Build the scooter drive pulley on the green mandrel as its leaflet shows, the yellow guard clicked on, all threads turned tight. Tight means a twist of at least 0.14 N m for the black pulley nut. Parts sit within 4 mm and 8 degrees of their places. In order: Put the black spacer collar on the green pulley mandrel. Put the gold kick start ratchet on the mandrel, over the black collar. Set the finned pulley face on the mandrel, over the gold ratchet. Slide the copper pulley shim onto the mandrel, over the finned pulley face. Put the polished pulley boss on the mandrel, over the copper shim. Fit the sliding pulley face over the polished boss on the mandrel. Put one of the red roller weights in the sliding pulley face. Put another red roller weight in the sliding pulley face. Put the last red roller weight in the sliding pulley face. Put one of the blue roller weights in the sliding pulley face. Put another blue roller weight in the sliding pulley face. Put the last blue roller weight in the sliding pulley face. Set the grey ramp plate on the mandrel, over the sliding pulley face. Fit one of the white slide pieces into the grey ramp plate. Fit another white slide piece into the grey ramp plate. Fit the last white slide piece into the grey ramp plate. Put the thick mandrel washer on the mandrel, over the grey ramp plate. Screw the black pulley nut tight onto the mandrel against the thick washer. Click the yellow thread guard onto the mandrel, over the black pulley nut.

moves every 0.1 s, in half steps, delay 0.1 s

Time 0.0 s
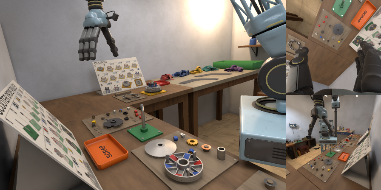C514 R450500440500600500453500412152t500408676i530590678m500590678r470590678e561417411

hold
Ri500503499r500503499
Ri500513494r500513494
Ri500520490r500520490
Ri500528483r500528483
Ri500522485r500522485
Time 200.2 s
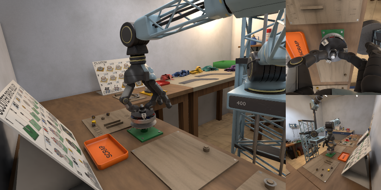C514 R490557405501600499584500554028t500472658i530606670m500524659r470608670e579474334

R500498502500410500500i500508494r500511491e509452525
R498498500500412500500i500507495r500508493
R498500500500412500500m500499501e509452529
R500500500500410500500i500503497
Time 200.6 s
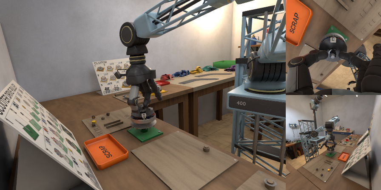C514 R489557405501600499525500597028t500473657i530623659m500525660r470623658e581461341

R500500500500408500500i500501499e510450535
R500498500500408502500
R498498500500408502500e508450539
R500498500500406500500
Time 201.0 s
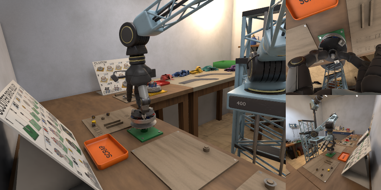C514 R489557405500600499467501594027t500473658i530625657m500524660r470624657e583453347

R500500500500404500500e503452548
R500500500500404500500
R500500498500404500500e504454552
R500500498500404500500
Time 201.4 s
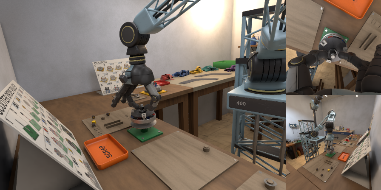C514 R489557405500600499409500542027t500473658i530625657m500524660r470624657e584440360

R500498500500402500500e502458556
R500498500500400500500
R500500500500400500500e501462558
R500498500500400500500
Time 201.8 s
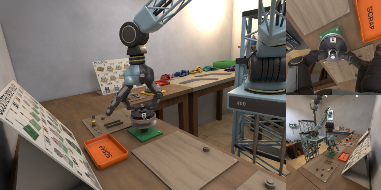C514 R489557404500600500404500471027t500473658i530625657m500524660r470624657e584431373

R500498500500400500500e498468557
R500498500500398500500
R502500500500398500500e498474551
R502500500498400500500
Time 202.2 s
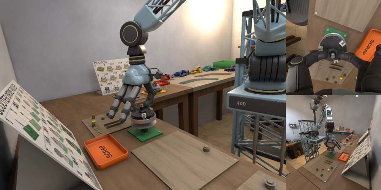C514 R489557404500600500450500414027t500473658i530625657m500524660r470624657e584424385

R502500498498404500500e497482545
R500500500500404500500
R502500500500404500500
R500498500500414500500
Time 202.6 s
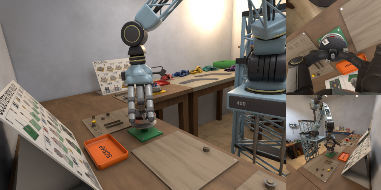C514 R490557404500600500520500402027t500473658i530625657m500524660r470624657e583421394

R500498502500434500500e499492524
R500500500500458500500
R500500500500482500500
hold
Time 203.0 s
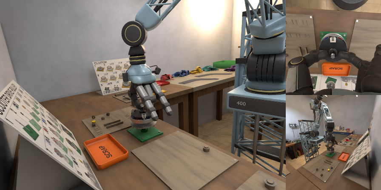C514 R490557405500600500559500419027t500473658i530625657m500524660r470624657e583419398

hold
hold
R500500500t500503500m500496499
R500500498500502500500t500505500m500495499
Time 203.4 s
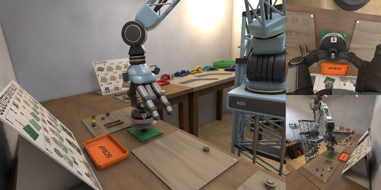C514 R490556405500600500559500419026t500474658i530625657m500523660r470624657e583419398

Rm500495500
R500500500t500504500m500495500
Rt500498500m500495500
Rm500495500
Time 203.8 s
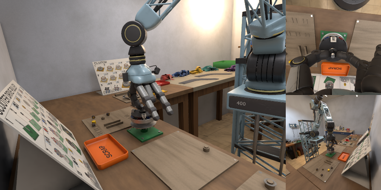C514 R489556405500600500558500419017t500477658i530625657m500518660r470624657e583419398

Rt500501499m500497498
R500500502500502500500t500506497i500494505m500492495r500495504
R500500502500522500500t500510496i500493506m500486492r500493506
R500500500500544500500t500510495i500493506m500485491r500492506
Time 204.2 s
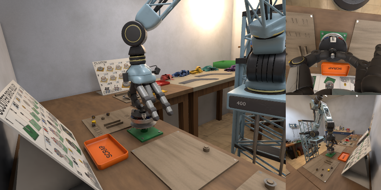C514 R490557404500600500553500415014t500478657i530621660m500516659r470621660e583420398

R500500500500568500500t500510496i500492506m500484491r500492506e503510470
R500500500500586500500i500492506m500484492r500492506
R500498500500594500500i500492506r500492505
R500498500500596500500i500492505r500492505e505516455
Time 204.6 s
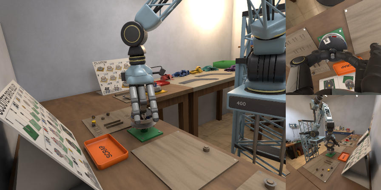C514 R489557404500600499498499400013t500479657i530612667m500515659r470611667e583422391

R500500500500596500500i500492505r500492505
R500500500500598500500i500492504m500483491r500492505e504524447
R500500500500600500500i500492504r500492505
R500500500502600500500i500493503r500492504
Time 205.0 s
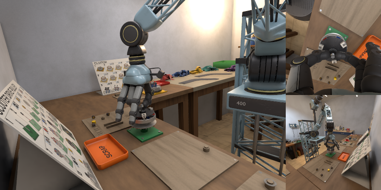C514 R489557405500600499432500427013t500479657i530602673m500515660r470601673e584427380

R500500500500600500500i500493503e501532439
R500500500500600500500
R502500500500600500500r500497501
R500500500500600500500e499544440
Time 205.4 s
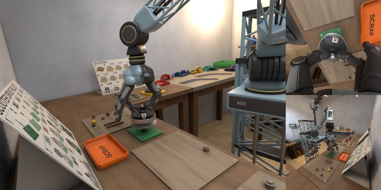C514 R489557405500600499400500492013t500479657i530595676m500515660r470596676e584433368

R500500500500600500500
R502500500500598500500e497550440
R502500500500596498500
R500500498500596498500e494554444
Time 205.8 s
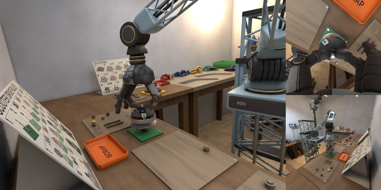C514 R489557405500600499420501560013t500479657i530595676m500516660r470594676e584444356

R500500500500596500500
R500500498500594500500e495554452
R500500498500592498500
R500500498500592498500e491554459
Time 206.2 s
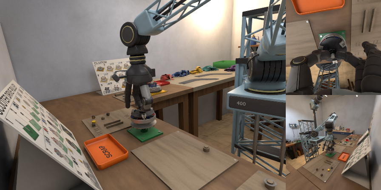C514 R489557405500600499477501597013t500479657i530595676m500516660r470594676e582455346

R500500498500592500500
R500500498502592500500e492556463
R500498498500592498500
R500500498500590498500e488554469
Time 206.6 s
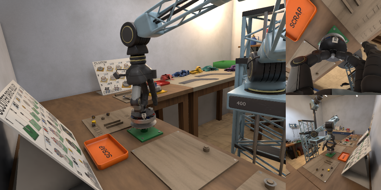C514 R490557405500600499544500590013t500480657i530595676m500516660r470594676e581466338

R500500500500590500500
R500500498500588500500e489550475
R500500500500588500500
R498500500500582498500e488544483
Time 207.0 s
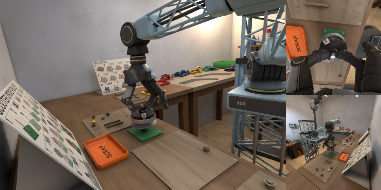C514 R490557405500600499589500545013t500480657i530595676m500516660r470594676e579477332

R500498500500568498500
R498500500500548500500
R500500500500522500500
R500498500500506500500
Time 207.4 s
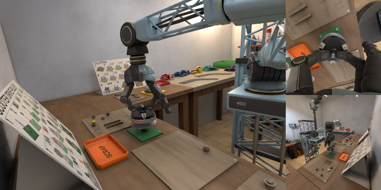C514 R490557405500600499600500510013t500480657i530595676m500516660r470594676e578482330

hold
hold
Rt500505498m500490495
R500500500500496500500t500501500m500499500
Rt500499500m500501500
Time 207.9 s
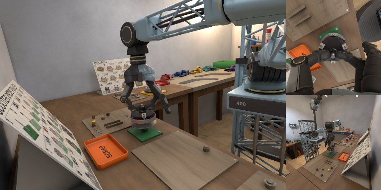C514 R490557405500600499600500509013t500479658i530595676m500516661r470594676e578482330

R500500500500494498500
R500500502500478498500t500499499e498494502
R500500502500460500500t500499499m500500499
R500500502500438500500t500495499m500504499
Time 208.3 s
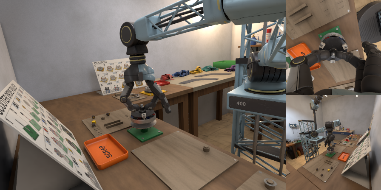C514 R490557405501600499598500521017t500478658i530595676m500518661r470594676e578480331

R500500502500422500500t500493500i500514493m500508499r500514493e510460517
R498500502500412500500t500493500i500517491m500508499r500520489
R500500500500410500500t500498501i500517490m500504500r500522486e510454521
R500498500500412500500t500501500i500516489m500500501r500516489
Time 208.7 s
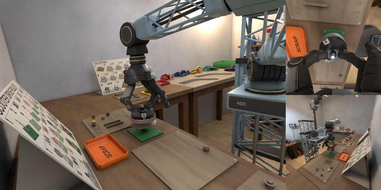C514 R490557405501600499571500571030t500472657i530608669m500525660r470609669e580470336

R500500500500412502500i500513490m500499500r500512491e511454525
R498500500500410502500t500502500i500509493
R500500500500410500500i500505496m500499500r500503497e510450531
R500498500500410500500
